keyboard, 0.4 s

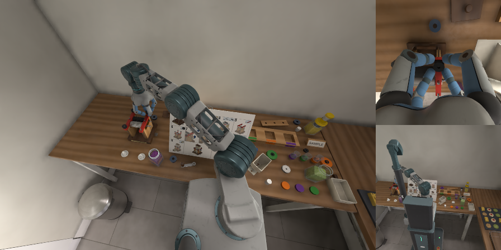R -240 609 524, 0 100 0, 58 0 -81, 29, tips 0 -24 157, 24 0 157, 0 24 157, -25 0 157. Base. Head 10 55. Camera 767, 0 82 57, 100 0 0

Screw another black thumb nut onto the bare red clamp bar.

> d1 e26 x10 thumb 0 4 0 index -4 0 0 middle 0 -3 0 ring 3 0 0
